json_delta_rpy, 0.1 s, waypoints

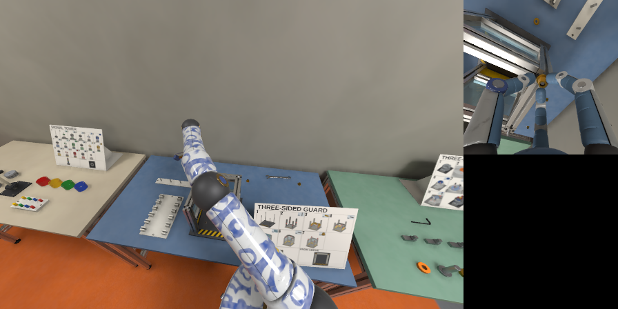R 520 410 262, 0 -1 -100, 100 -2 0, 20, tips 0 -18 146, 16 9 146, -16 9 147. Base. Camera 22 165 853, 73 12 -67, 16 -99 0

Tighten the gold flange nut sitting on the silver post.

{"arm": {"position": {"x": 1.6, "y": -1.9, "z": -0.6}, "rotation": {"roll": 0.1, "pitch": 0.5, "yaw": 39.9}, "thumb": {"thumb_x": 0.0, "thumb_y": 0.9, "thumb_z": 0.1}, "index": {"index_x": 0.1, "index_y": -0.4, "index_z": 0.2}, "middle": {"middle_x": -0.8, "middle_y": 0.0, "middle_z": -0.1}}, "base": {"forward": 0.0, "left": -0.5, "turn_left": 0.0}}
